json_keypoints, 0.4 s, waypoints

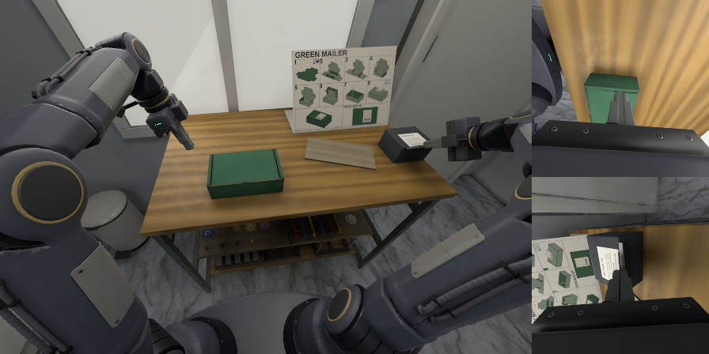R 464 -591 98, 71 1 -71, -71 -1 -71, 0. L 503 141 146, 0 -26 -97, 100 -1 0, 0. Base. Camera 50 -12 486, 66 -9 -74, -14 -99 0
{"right": {"points": [379.7, -591.9, 183.1, 471.5, -590.6, 105.2, 457.4, -590.8, 91.1]}, "left": {"points": [503.3, 171.7, 262.5, 512.8, 140.8, 146.5, 492.8, 141.0, 146.5]}, "base": [0.0, 0.0, 0.000]}

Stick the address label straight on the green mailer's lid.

{"right": {"points": [379.5, -592.3, 268.6, 471.5, -591.0, 190.8, 457.1, -591.2, 176.4]}, "left": {"points": [503.5, 172.0, 262.4, 513.0, 141.0, 146.4, 493.0, 141.2, 146.4]}}
